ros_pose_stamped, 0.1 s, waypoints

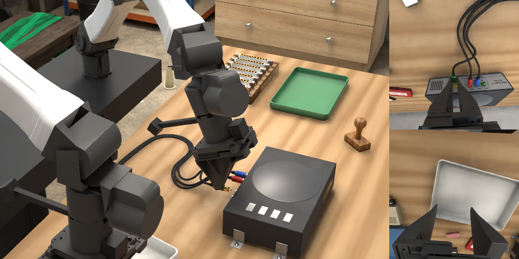R 398 -305 880, -5 1 -100, 7 100 0, 75. L 487 30 850, 41 -1 -91, 1 100 -1, 10. Camera 844 -843 1545, -36 77 -53, 91 42 0
right_pose: {position: {x: 0.3976, y: -0.3052, z: 0.8803}, orientation: {x: -0.034, y: -0.999, z: -0.003, w: 0.027}}
right_gripper: {position: 0.0750}
left_pose: {position: {x: 0.4874, y: 0.0299, z: 0.8503}, orientation: {x: 0.004, y: 0.978, z: -0.005, w: 0.208}}
left_gripper: {position: 0.0095}

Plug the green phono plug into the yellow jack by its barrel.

right_pose: {position: {x: 0.3976, y: -0.3054, z: 0.8803}, orientation: {x: -0.035, y: -0.999, z: -0.003, w: 0.027}}
left_pose: {position: {x: 0.4900, y: 0.0290, z: 0.8502}, orientation: {x: 0.001, y: 0.978, z: -0.003, w: 0.210}}
left_gripper: {position: 0.0003}
